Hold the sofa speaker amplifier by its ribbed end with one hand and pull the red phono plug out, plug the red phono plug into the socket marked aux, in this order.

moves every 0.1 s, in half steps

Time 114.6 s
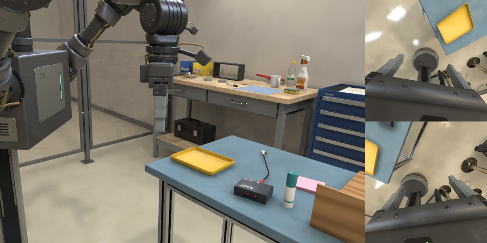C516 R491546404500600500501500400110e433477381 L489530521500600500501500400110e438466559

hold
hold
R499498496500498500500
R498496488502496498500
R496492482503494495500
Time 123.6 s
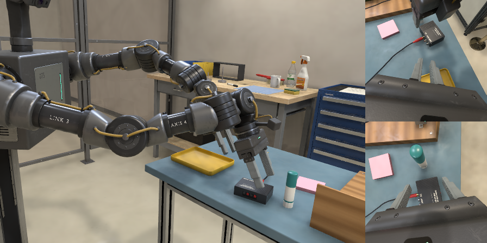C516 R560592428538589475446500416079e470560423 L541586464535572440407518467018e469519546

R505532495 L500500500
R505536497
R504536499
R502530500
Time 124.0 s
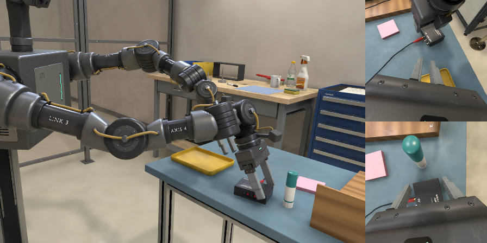C516 R561599427538589475446500416079e469562422 L541586464535572440407518467018e469519546

R500520500
R500512500
hold
R500502500
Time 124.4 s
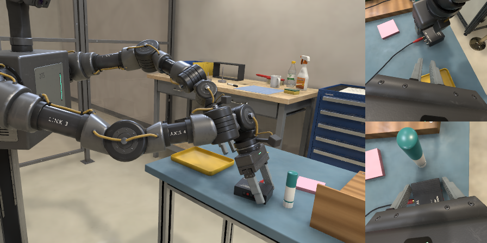C516 R561601427538589475446500416079e469563422 L541586464535572440407518467018e469519546

hold
hold
R500498500500500500460
R500500500500500500460
R498500500500500500460
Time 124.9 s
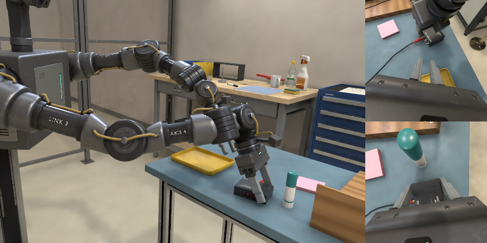C516 R561601427538589475446500416065e469563422 L541586464535572440407518467018e469519546

R498500500500498500460
R500500500500500500490
R500500500500500500490
R500500500500500500490
hold
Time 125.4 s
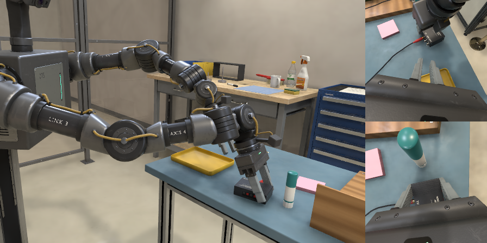C516 R561601427539589476446500416064e469563422 L541586464535572440407518467018e469519546

hold
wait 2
R498500502500492500500 L500500498
R499500506500484500500 L502502498
R498500513500474500500e499502494 L501504496
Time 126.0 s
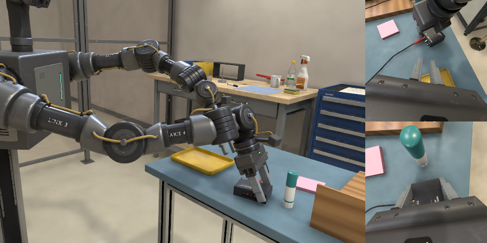C516 R561601428540589478451500413064e469564421 L541586464535572440407518467018e469520546

R499500516500466500500 L501504494
R498500519500464500500 L502506491
R498500519500462500500 L502508491
R499500516500464502500 L504510489
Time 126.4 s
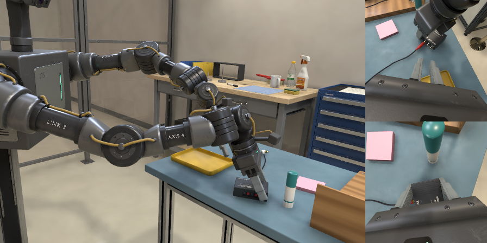C516 R561601432544589488475500403064e468565419 L542587462535572440407518467018e469521544

R497500517500464502500 L503510485
R498500519500462500500 L505512483
R498500519500464500500 L505512485
R496500519500464502500 L505514485
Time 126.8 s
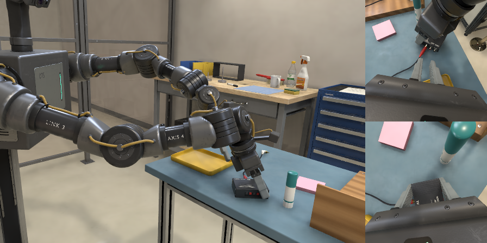C516 R561601435546589501501500400064e468564418 L543590459535572440407518467018e468525539

R496500519500464500500 L507514484
R495500517500466500500 L505512485
R497500515500470500500 L503508487
R498500511500476500500 L502506491
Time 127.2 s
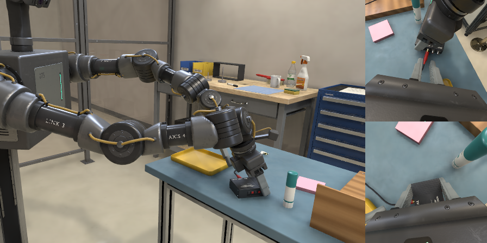C516 R560601439544589512526500403064e469562417 L544592456535572440407518467018e468528535

R498500509500482502500 L503504493
L502502498
hold
R498500502500500500500
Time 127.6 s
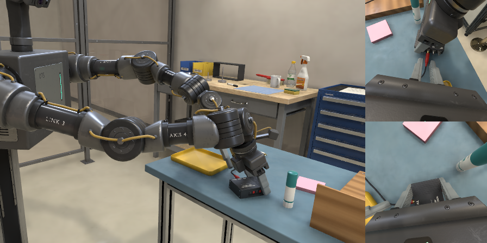C516 R560601440543589515533500406064e470560417 L544593455535572440407518467018e468529533

hold
hold
hold
hold
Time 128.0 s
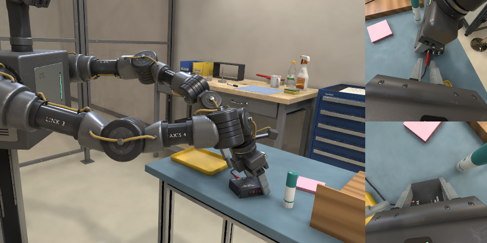C516 R560601440543589515533500406064e469560417 L544593455535572440407518467018e468529533

hold
hold
hold
hold
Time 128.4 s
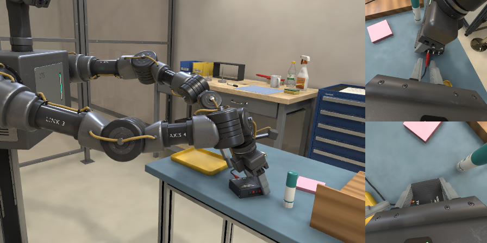C516 R560601440543589515533500406064e469560417 L544593455535572440407518467018e468529533

L502506491
L506514480
L505522476
L504526479500498500500
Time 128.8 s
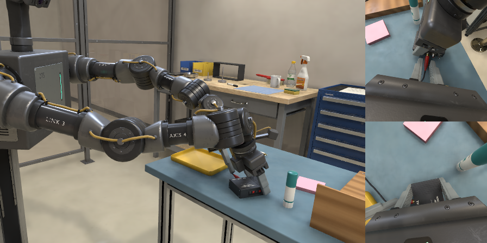C516 R560601440543589515533500406064e469560417 L546596452535572440407518467018e466534528

L503524487
L502520491
L501514496
L500510498
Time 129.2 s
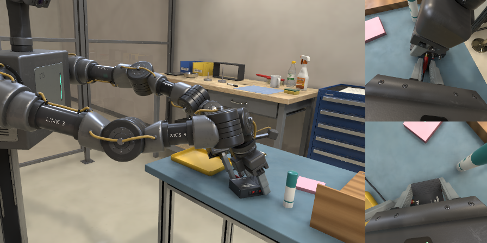C516 R560601440543589515533500406064e469560417 L546600450535572440407518467018e465539524

hold
hold
L500500500
hold
L500500500500500500481
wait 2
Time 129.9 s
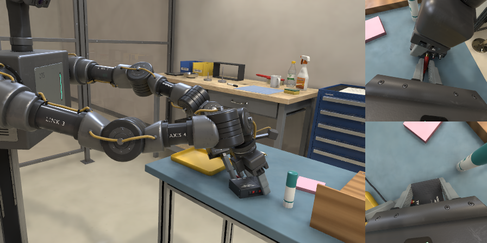C516 R560601440543589515533500406064e469560417 L546601450535572440407518467010e465539524

hold
hold
hold
R501500496498500500500 L498500502500500502500
R502500491 L499502506502500502500
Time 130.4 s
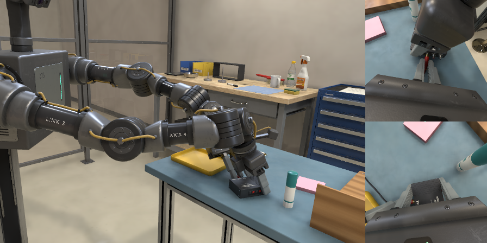C516 R560601440543589515534500406064e469560417 L546600450535572440407517466009e465540523

R502500489 L498502513
R503500487496500499500 L496502521
L493502528
R502500489 L492502532
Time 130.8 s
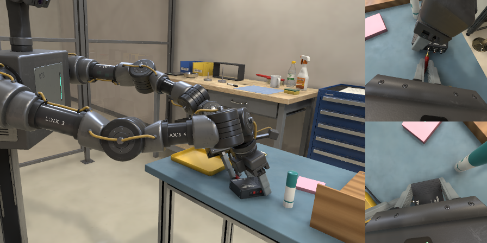C516 R560601439543589514534499406064e469560416 L545601454535572441407518466009e466537528

R498502500500500500500 L491500526
R497502507502500502500 L488498519500500500500
R498502509 L485496505498500500500
R498500509 L482496493
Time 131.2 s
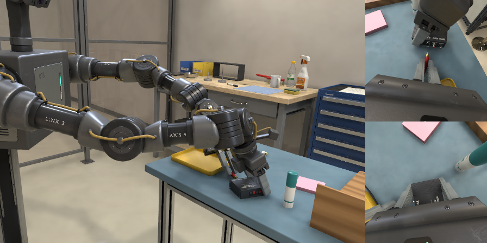C516 R560601440543589515534500406064e469560416 L543601456535572440407517466009e468533535

L483500485
L486500482
hold
L497500496
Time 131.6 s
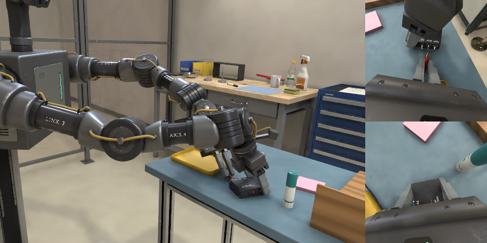C516 R560601440543589515534500406064e469560417 L540601453535572440407517466009e468533535

hold
hold
hold
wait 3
L503498495
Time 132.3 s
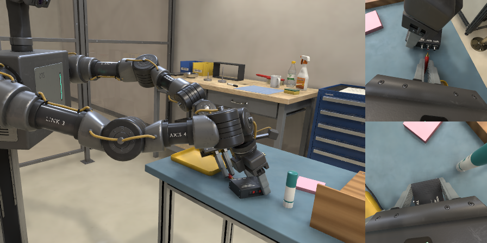C516 R560601440543589515534500406064e470560417 L540601453535572440407517466009e468533535

L504498489
L505498487
R498500502 L503500487
L504500489
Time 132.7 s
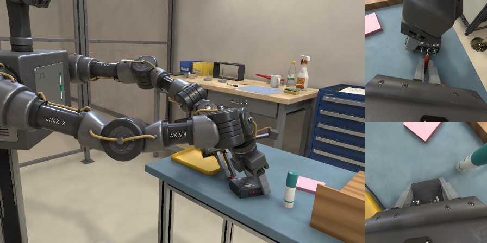C516 R560601440543589515534500406064e470560417 L541601451535572441407517466009e467534531

R499500504500502500500 L502498489
R499500506 L502498489
R498500509502502502500 L503496485498500498500
R498500509 L501496485
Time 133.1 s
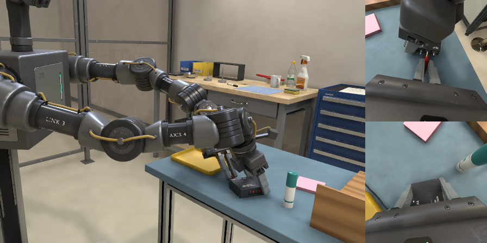C516 R560601440543589515534500406064e469560417 L542601450535573441407517466009e467535528

R498500511 L501496484496502499500
R497500513502504502500 L502496481
R497500515 L502496479495502497500
R497502515504504501500 L502496479
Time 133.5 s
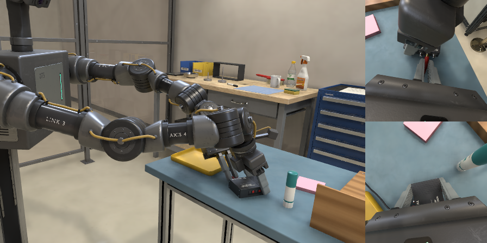C516 R559601440543589515533500406064e469560417 L542601449535573441407517466009e466536527

L502496479
hold
hold
R496500519
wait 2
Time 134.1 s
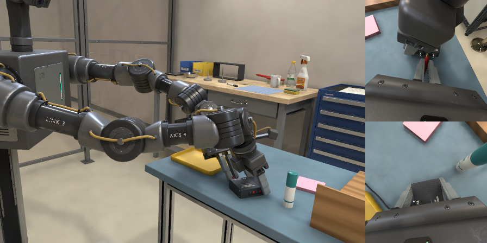C516 R560601440543589515534500406064e469560417 L542601448535573441407517466009e466536526

R497500515 L500496488
R498500509502502502500 L500498492498500498500
R501500504500500500500 L502498498
R502500498 L500500502500500498500
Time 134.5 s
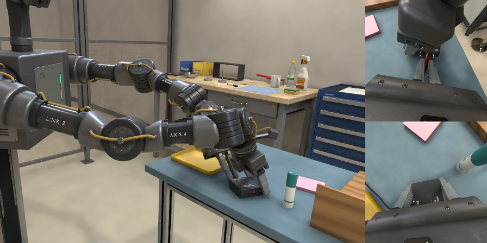C516 R560601440543589515534500406064e470560417 L542600448535573441407517466009e466536526

hold
hold
hold
L498500502500500502510
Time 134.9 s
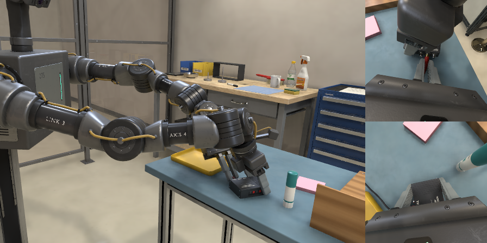C516 R560601440543589515534500406064e470560417 L542601448535572441408518466009e466536526

R500500498 L500500500
R498500500 L500500498500500500500
hold
hold
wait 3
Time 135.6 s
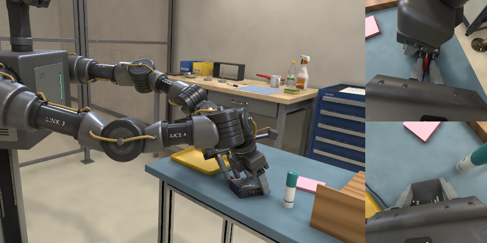C516 R560601440543589515533500406064e469560417 L542601448535572441407517466019e466537526

L495482507500500500510
L491466516
R500500498500508500500 L480446533
R501500494500516500500 L470434545
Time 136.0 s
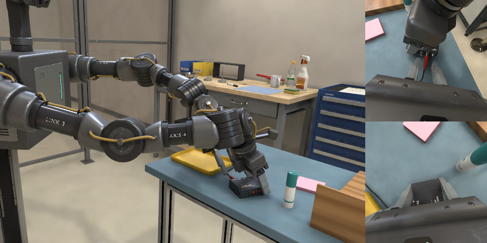C516 R560601440543589515532500405064e469561417 L540595451535572441408517466029e468529533

R502500487500526500500 L466422554
R503500483500534500500 L462422555
R504500481500536502500 L465428550e490428571
R502500481500536500500 L468436545
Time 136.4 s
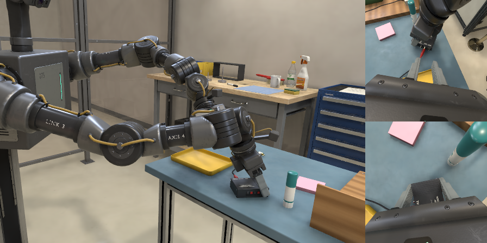C516 R560601437545589505510500401064e469563418 L533578463536572441408518466029e468513551

R502500481500536500500 L475448536
R502500481500538500500 L479458529
R503500483500538500500 L486470519
R503500483500536500500 L491480514
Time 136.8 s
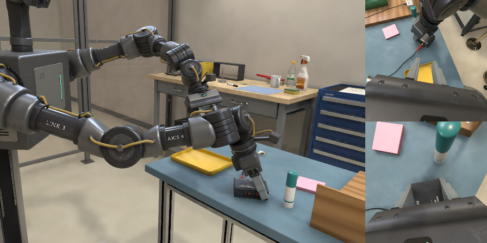C516 R561601433545589492482500402064e468566419 L528569469536572441408518466029e465505559

R500500482500536500500 L495492507
R500500480500536500500 L498496502
R501500484500534500500
R501500485500530502500
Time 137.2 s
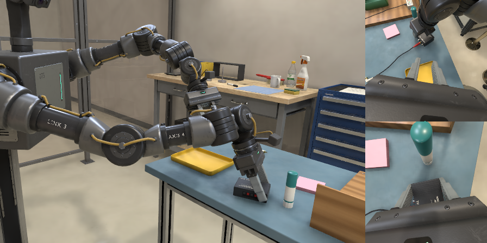C516 R561601429542589481458500409064e469565420 L528568470535572441407517466029e465505560

R500500488500524502500
R500500490500516500500
R499500496500508500500
hold
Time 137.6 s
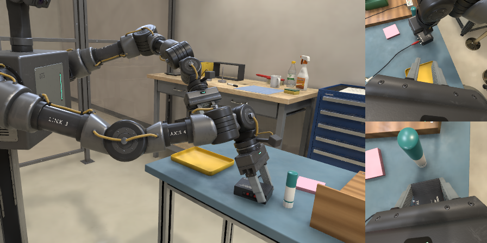C516 R561601427538589476446500416064e469563422 L528568470535572441407517466029e465505560

R500500500500500500500
hold
R500500500500500500514
hold
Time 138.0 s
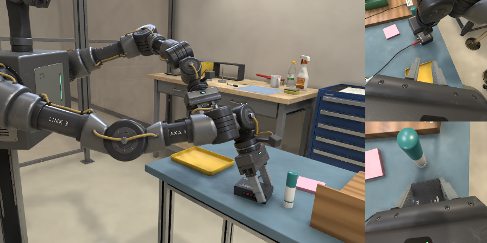C516 R561601427538589476446500416067e469563422 L528568470535572441407517466029e465505560

hold
hold
hold
hold
R496484501
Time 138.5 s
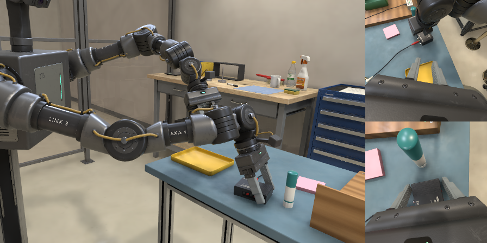C516 R561601427538589476446500416078e469563422 L528568470535572441407517466029e465505560

R494462501
R490436502e507474503
R488416502e508468509
R487404505e509460514
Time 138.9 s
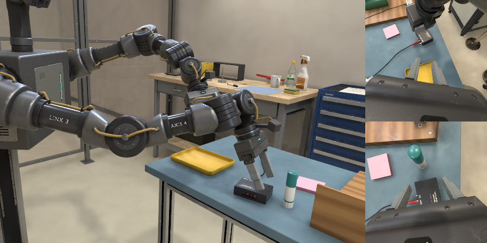C516 R560589427539589476446500416078e470559422 L528568470535572441407517466029e465504560

R487408505e509460514
R490428502
R492450502
R496476499
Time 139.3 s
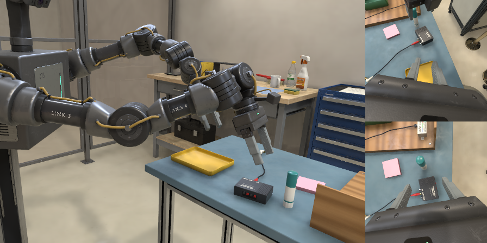C516 R557574428538589476446500416078e471553425 L528568470535572441407517466029e465505560

hold
hold
hold
hold
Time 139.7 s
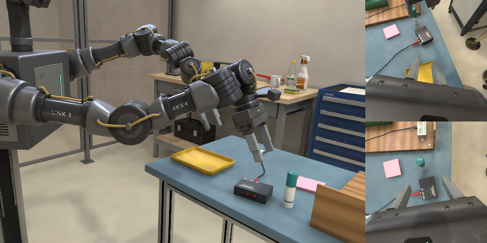C516 R557573428538589476446500416078e472552425 L528568470535572441407517466029e465505560

hold
hold
hold
hold
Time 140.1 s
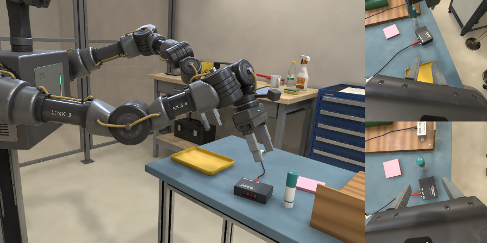C516 R557573428538589476446500416078e472552425 L528568470535572441407517466029e465505560

done
